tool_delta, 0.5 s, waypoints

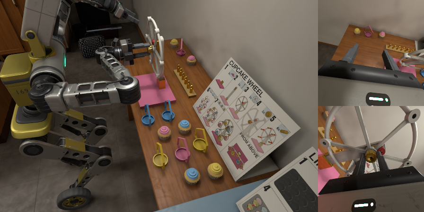R -55 512 909, 96 -1 28, 0 -100 -3, 33. L -133 468 1164, 75 58 31, 33 7 -94, 70. Base. Camera 768, 0 70 72, 100 0 0

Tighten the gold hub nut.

R500499501500499617494 L501500500
